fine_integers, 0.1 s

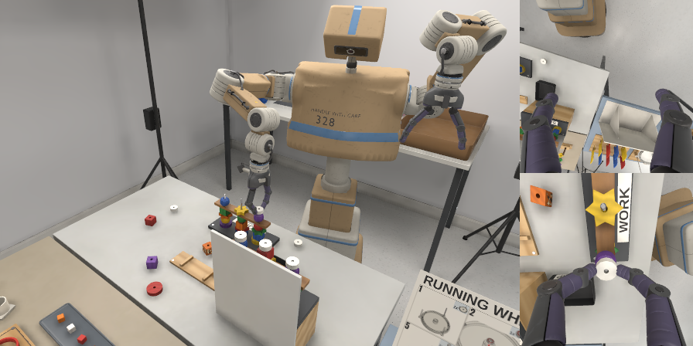R 428 -219 953, 0 0 -100, -91 42 0, 22, tips 0 -20 145, 0 19 146. L 376 250 1237, 3 0 -100, -1 100 0, 126, tips 0 75 146, 0 -74 147. Base. Camera 1353 46 1630, -84 -24 -49, -28 96 1
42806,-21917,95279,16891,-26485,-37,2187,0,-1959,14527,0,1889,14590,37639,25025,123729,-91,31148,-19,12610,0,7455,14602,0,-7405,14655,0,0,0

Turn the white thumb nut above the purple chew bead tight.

42807,-21872,95344,9852,-29825,-44,714,0,-359,13927,0,-411,13590,37620,25041,123742,-92,31145,-11,12610,0,7455,14602,0,-7405,14655,-3,28,-2
